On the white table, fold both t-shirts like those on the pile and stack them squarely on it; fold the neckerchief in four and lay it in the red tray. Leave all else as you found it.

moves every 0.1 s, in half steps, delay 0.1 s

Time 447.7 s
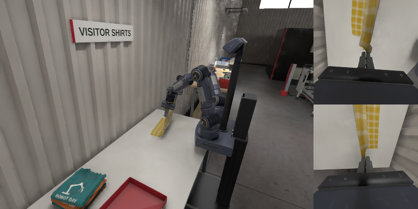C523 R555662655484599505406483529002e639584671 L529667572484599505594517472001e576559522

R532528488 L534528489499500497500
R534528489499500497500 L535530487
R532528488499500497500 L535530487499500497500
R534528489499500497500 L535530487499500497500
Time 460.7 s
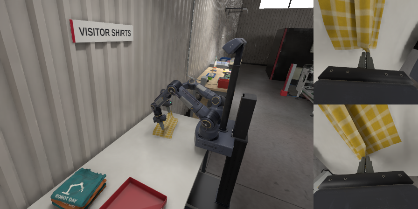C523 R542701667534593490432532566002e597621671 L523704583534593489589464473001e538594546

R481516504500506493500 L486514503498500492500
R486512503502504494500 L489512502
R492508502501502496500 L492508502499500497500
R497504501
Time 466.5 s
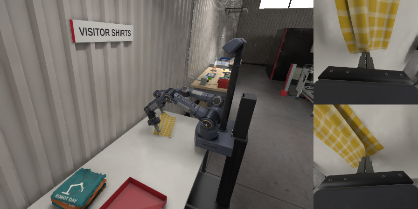C523 R525709674530595491438526574002e582636658 L513714589540591488587458474001e532611553

R492524504503502509500 L493512507497496501500
R491524506503504509500 L492512504499496502500
R491526503503504509500 L492512504499494502500
R491524503503502509500 L493512503498494503500
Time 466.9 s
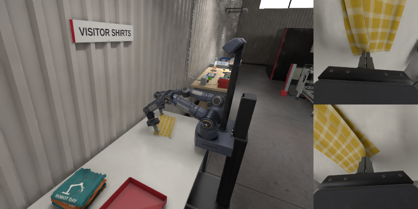C523 R523714676523597493438520575002e583637660 L511717590540591488588458477001e532615554

R493522503503502509500 L493512503498494503500
R496518502503502507500 L493508503
R497512501502502504500 L497506501
R498506499501502503500 L501502498500498500500
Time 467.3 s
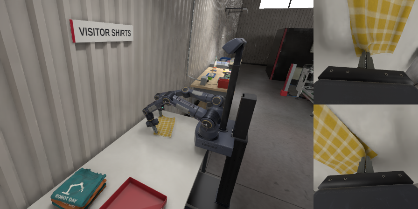C523 R521719677518598495438515577002e583639660 L509719591540591488589459480001e532618555

hold
L501498498
hold
hold
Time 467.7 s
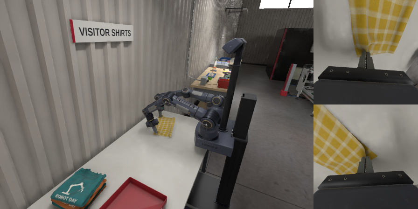C523 R520720677517598495438515577002e584639661 L509720591540591488589459481001e531618555

hold
R503498499502500501500 L501498498501500503500
R503498499502500504510 L501498498501500506510
R503498499502502504509 L501498498501500506500
R503498499502502504517e508502510 L498500499502498508517
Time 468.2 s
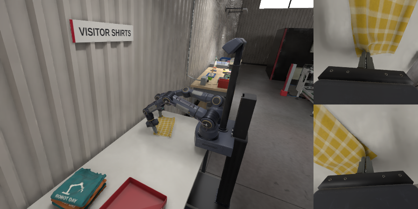C523 R521720677515599495438513577002e585638662 L509719591537592489590461481001e532616555

R499498502503502507500 L497500498502498511500
R501498503503502507500 L496498499502498511500
R501500503503502507500 L494500498503498509500
R499500504503502507519 L492500497502498511511
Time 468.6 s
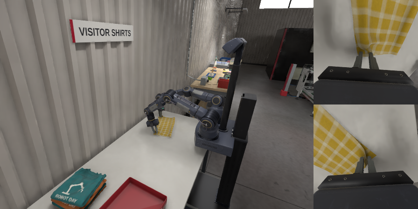C523 R520720678511599497439509578019e587636665 L508720591530595491593469482018e533613555

R497500505503502507500 L492500497502498511500
R497500508503502507500 L491500499504500512500
R494500508502502508500 L487502498504500515500
R492500512502500508500 L483502501504500515500
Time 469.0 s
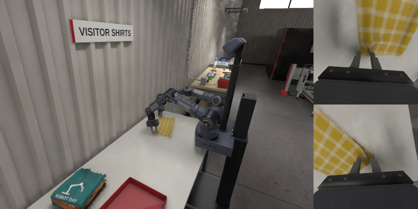C523 R519720680506600499440504580030e589636666 L505720591521597493596478482029e534609555

R491500513503500507500 L482500502504500515500
R491502513501500506500 L481500499504500512500
R491500513501500506500 L481500499503500509500
R491498513 L480500501502500508500
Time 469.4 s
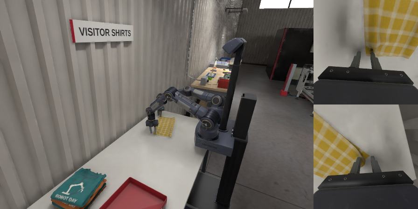C523 R517721683501600500439501580030e589637666 L501721592512599496597487481029e535608554

R491496513502500504500 L480500501502500508500
R489498512 L480498501503500507500
R493498510502500504500 L483498501503500507500
R496496507 L487496501503500507500
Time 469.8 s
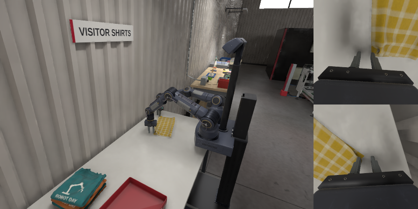C523 R514721686499600501439499579030e588639665 L497721592507600498598492481029e534608555

R498490506501500503500 L491492499501500506500
R499484502501500503500 L492486497501500506500
R501476503 L491478499501500506500
R502472504501500503500 L492472497502500504500
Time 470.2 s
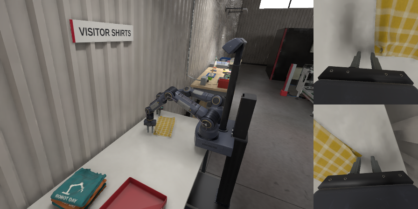C523 R514718687497600501439497580030e588637666 L494718592503600499598497481029e535606554

R502468501501500503500 L495468497502500504500
R502466501501500503500 L497468498501500506500
R501472498501500503500 L498472499
R502478501 L499478497501500503500
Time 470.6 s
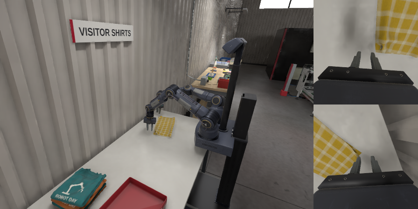C523 R514712688495600502440496580030e590632667 L493712592500600500598500481029e537601553

R503488499
hold
hold
L501498498
hold
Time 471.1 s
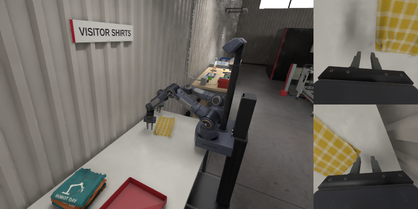C523 R514711688495600502440496580030e590631667 L493711592500600500598500481029e537600552

L507498497
L516498498
L526498498
L533500498502500501495
L537500496
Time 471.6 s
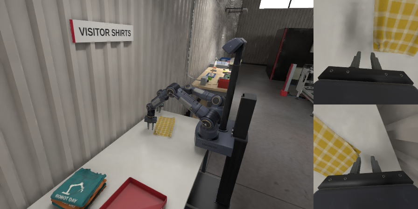C523 R514711688495600502440496580030e590631667 L497711592500600500598500481029e539597552

L537502496
L537502496500502500500
L537502496500502500495
L537502496
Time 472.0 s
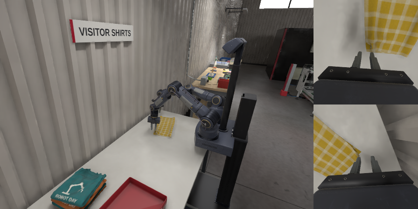C523 R514711688495600502440496580030e590631667 L504711591499600500598501480019e542594553

L537502496502500501500
L538504494
L539508492
L540510493
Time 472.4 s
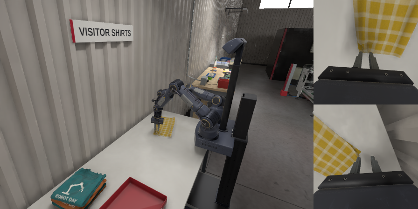C523 R514711688495600502440496580030e590631667 L512713590498600501598502480019e544591554

L538512494
L533514493
L525516495499500502493
L517522497
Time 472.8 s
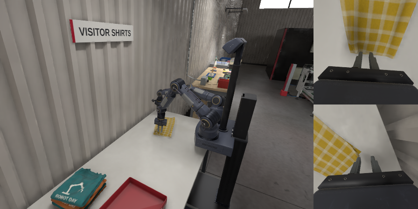C523 R514711688495600502440496580030e590632667 L519716589498600501598502480019e547590556

L511526495
L505524496
L504518498
hold
